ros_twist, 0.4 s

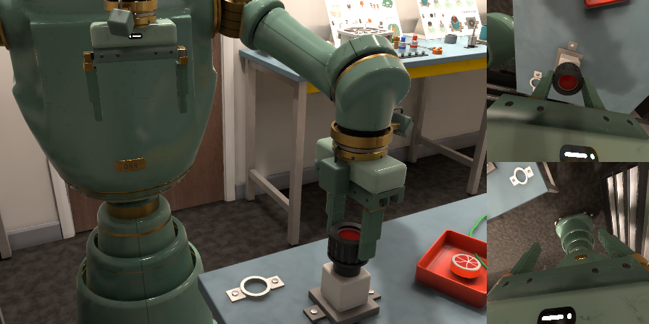R 348 19 239, 0 0 -100, 0 -100 0, 110. L 573 252 113, 0 1 -100, 98 19 0, 53. Camera 1022 -23 453, -87 26 -42, 28 96 0

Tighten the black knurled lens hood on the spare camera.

right_twist: {linear: {x: 0.000, y: 0.000, z: 0.000}, angular: {x: 0.00, y: 0.00, z: 0.00}}
right_gripper: {position: 0.110}
left_twist: {linear: {x: 0.001, y: 0.000, z: 0.000}, angular: {x: 0.00, y: 0.00, z: -0.01}}
left_gripper: {position: 0.064}
